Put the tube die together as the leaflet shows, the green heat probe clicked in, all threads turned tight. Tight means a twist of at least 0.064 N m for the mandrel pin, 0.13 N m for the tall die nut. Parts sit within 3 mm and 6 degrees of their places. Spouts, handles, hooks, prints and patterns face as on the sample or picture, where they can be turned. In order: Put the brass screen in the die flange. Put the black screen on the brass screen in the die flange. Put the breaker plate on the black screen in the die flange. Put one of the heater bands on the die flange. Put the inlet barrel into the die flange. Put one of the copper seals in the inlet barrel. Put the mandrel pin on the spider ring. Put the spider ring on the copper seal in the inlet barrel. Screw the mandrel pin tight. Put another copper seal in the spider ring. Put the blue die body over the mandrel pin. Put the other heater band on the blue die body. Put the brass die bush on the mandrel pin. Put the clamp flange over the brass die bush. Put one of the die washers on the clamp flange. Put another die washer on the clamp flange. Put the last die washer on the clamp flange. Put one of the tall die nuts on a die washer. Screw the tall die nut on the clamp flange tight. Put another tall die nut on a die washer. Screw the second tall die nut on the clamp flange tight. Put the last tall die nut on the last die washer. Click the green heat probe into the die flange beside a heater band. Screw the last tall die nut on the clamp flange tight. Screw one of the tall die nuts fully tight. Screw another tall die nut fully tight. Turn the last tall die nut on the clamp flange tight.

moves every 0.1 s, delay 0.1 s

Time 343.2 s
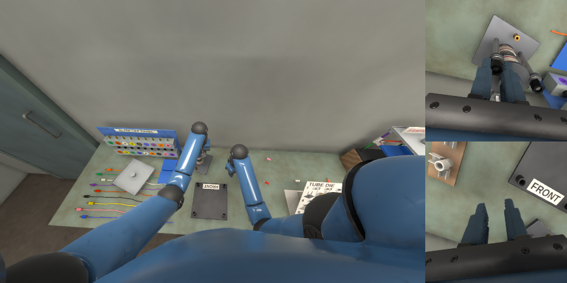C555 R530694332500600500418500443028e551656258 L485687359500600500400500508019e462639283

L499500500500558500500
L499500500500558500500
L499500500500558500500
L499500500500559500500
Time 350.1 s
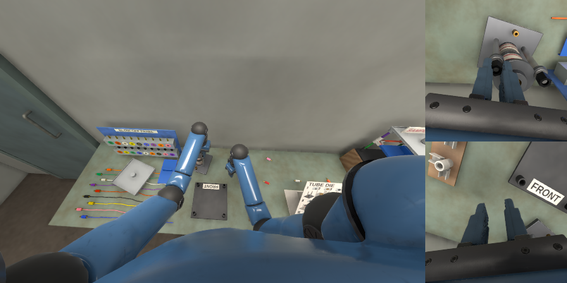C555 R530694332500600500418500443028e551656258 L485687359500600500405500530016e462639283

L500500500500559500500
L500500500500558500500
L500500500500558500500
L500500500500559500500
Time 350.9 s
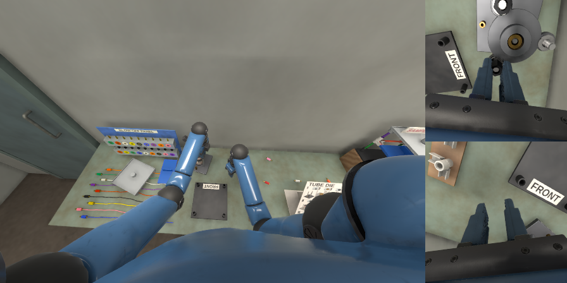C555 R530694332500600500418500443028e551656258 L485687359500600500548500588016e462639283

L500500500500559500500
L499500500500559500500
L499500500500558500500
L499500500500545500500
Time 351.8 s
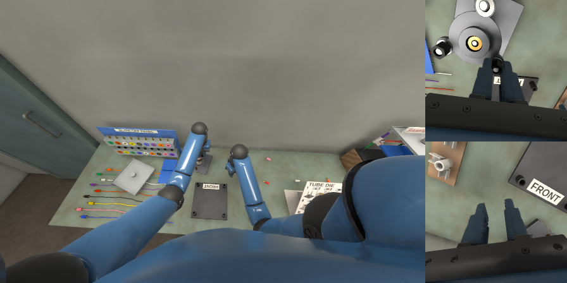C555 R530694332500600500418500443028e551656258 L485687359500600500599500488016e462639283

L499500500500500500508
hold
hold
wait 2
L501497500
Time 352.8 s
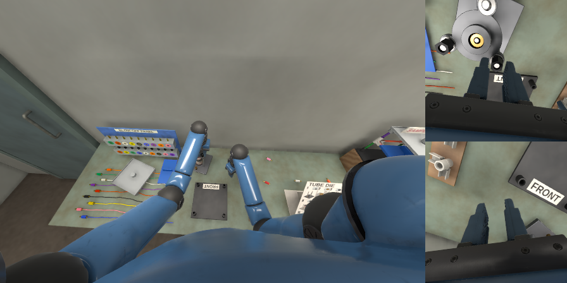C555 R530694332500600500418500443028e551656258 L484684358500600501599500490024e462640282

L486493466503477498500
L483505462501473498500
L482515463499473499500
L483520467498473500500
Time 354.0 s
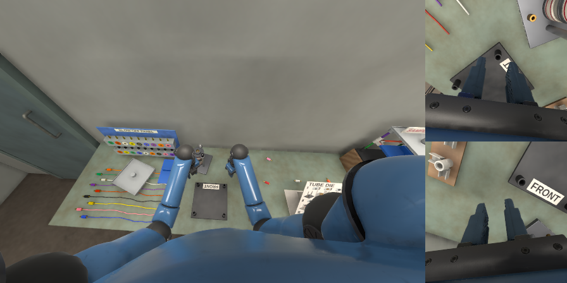C555 R530694332500600500418500443028e551656258 L471691329500600500578500563033e452653255

hold
hold
L500500499
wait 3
B497499499
B490497497
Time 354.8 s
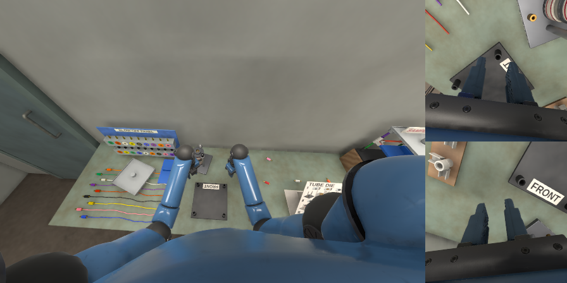C555 R530694332500600500418500443028e551656258 L471691329500600500578500563033e452653255

B479493493
B469490489
B460487486
B452484484
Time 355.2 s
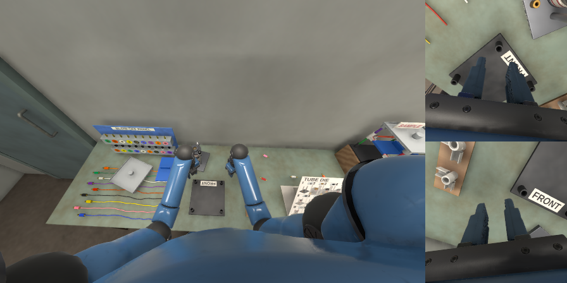C555 R531694332500600499418500443028e552656256 L472692328500600499578500563033e454653253

B446482482
B443482480
B442482479
B443481480
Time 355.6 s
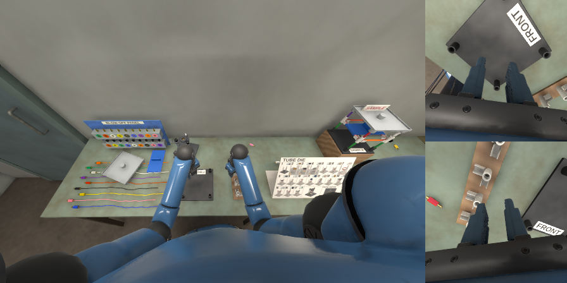C555 R530694332500600500418500443028e551656258 L471691329500600500578500563033e452653255

B444482481
B448483482
B454485483
B462487486
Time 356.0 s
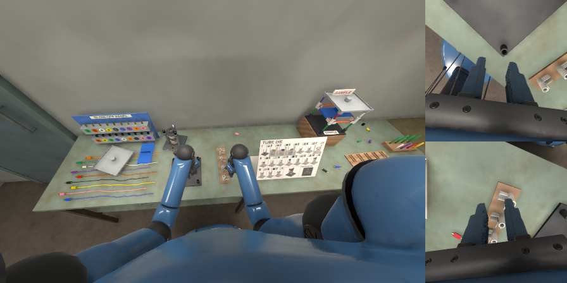C555 R530694333500600500418500443028e550656259 L471691329500600500578500563033e452653255

B470490490
B480494493
B491497496
B499497497
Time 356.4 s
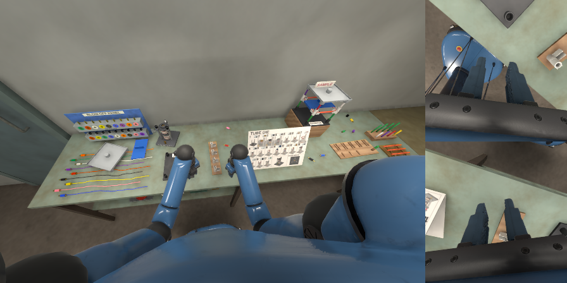C555 R530694333500600500418500443028e550656259 L471691330500600500578500563033e451654256

B503491494
B503482488
B504473482
B504466477
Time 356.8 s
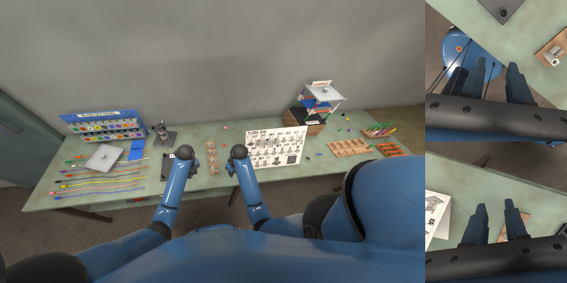C555 R531694332501600500418501443028e554656258 L473691329501600500578499563033e455653254

B505459472
B506453468
B508448464
B508444461
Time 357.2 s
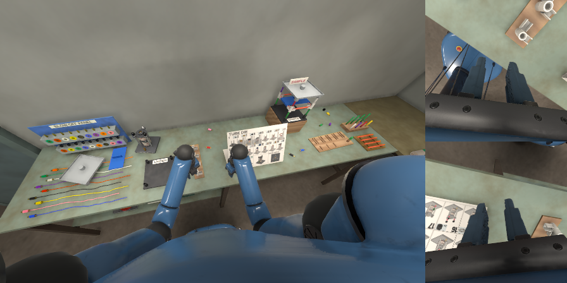C555 R530694333500600500418500443028e551656259 L471691329500600500578500563033e452653255

B508441458
B508439457
B509437456
B508437456
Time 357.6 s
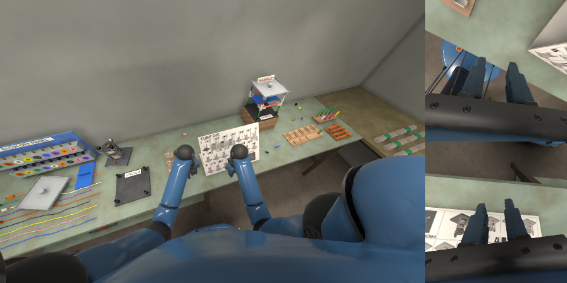C555 R530694332500600500418500443028e551656258 L472691329500600500578500563033e453653254

B508438457
B508441459
B508444461
B507449464
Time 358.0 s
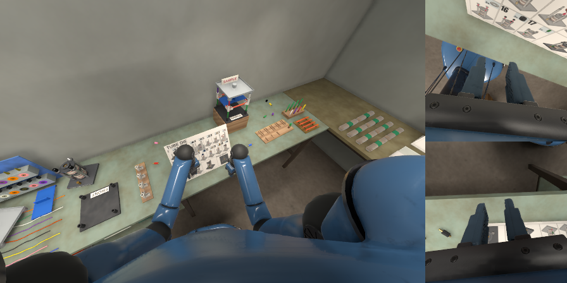C555 R530694332500600500418500443028e550656258 L471691329500600500578500563033e452653254

B507454468
B506460472
B505466476
B504474481
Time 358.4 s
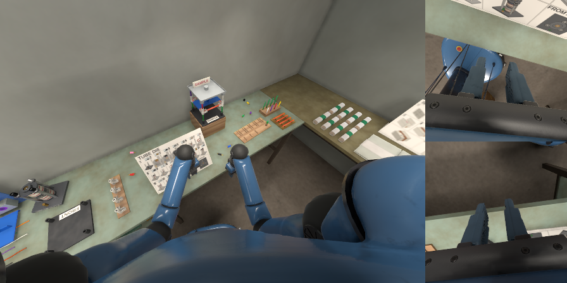C555 R530694332500600500418500443028e550656258 L471691329500600500578500563033e451653254

B503482487
B502491493
hold
B502499499
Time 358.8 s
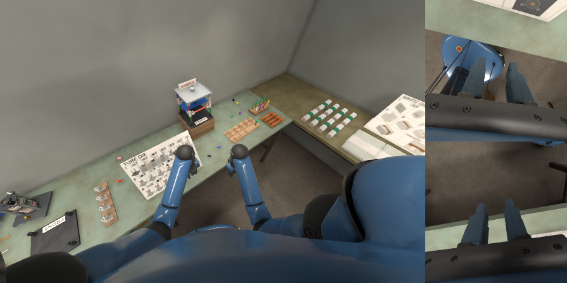C555 R529694332500600500418500443028e550656258 L471691329500600500578500563033e451653254

B505498497
B508496495
B511495493
B513493491
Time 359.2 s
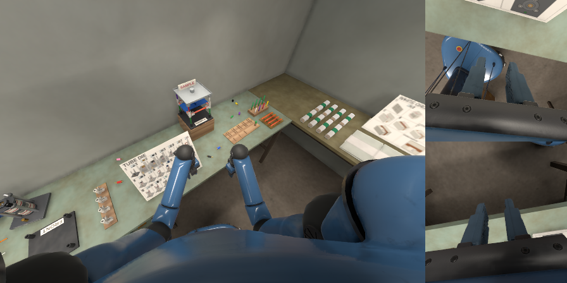C555 R531694333500600500418500443028e552656259 L472691330500600500578500563033e453654256

B515493490
B517492488
B520491486
B522490485
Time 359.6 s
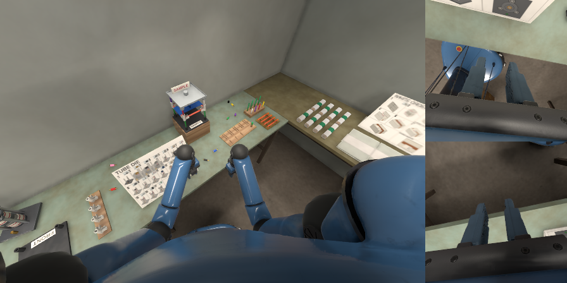C555 R530694332500600500418500443028e551656258 L471691329500600500578500563033e452653255

B524489484
B526488482
B528487480
B530486479
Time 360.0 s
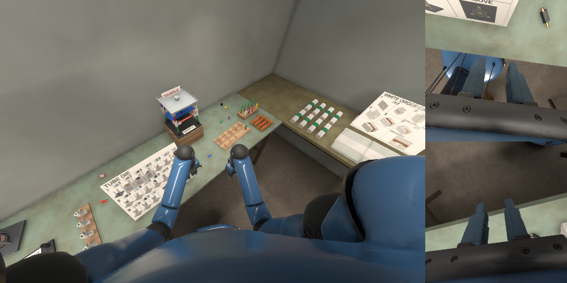C555 R530694333500600500418500443028e551656258 L472691329500600500578500563033e452653255

B532485478
B533484477
B535484476
B536483475
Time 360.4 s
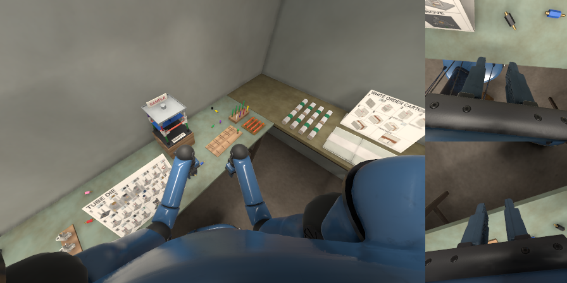C555 R530694333500600500418500443028e551656258 L472691329500600500578500563033e452653255

B537483474
B538482474
B539482474
B539481473
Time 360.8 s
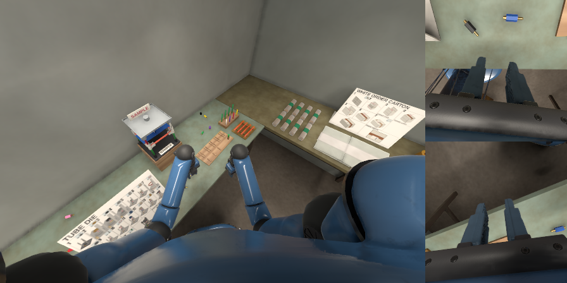C555 R530694332500600500418500443028e551656258 L472691329500600500578500563033e452653255

B539481472
B540481472
B540481472
B540481472
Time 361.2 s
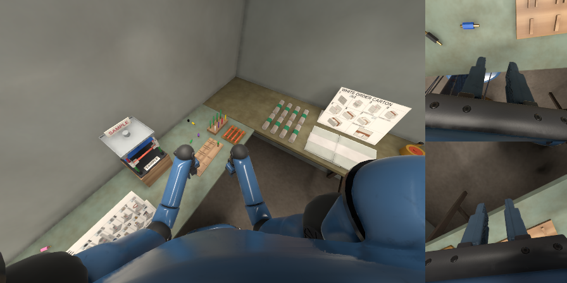C555 R530694332500600500418500443028e551656258 L472691329500600500578500563033e452653255

B540481472
B540482473
B539482473
B538482473
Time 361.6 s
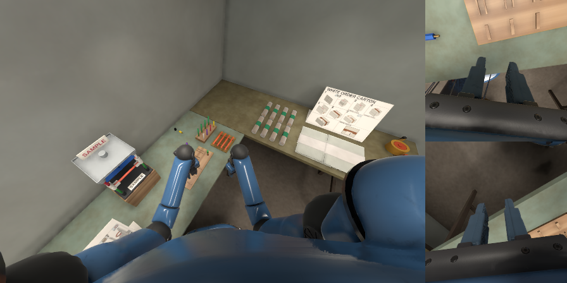C555 R530694332500600500418500443028e551656258 L472691329500600500578500563033e452653255

B538482474
B537483475
B535483475
B534484476
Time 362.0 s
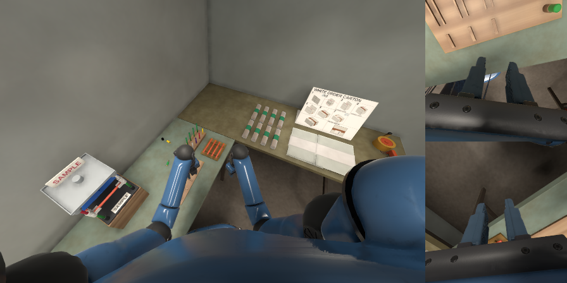C555 R530694332500600500418500443028e551656258 L471691329500600500578500563033e452653254

B533485478
B531486479
B529486480
B527487481
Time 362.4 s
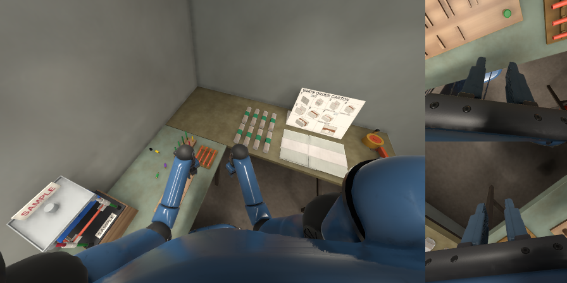C555 R530694332500600500418500443028e551656258 L471691329500600500578500563033e452653254

B525488482
B523490484
B521491486
B519492487
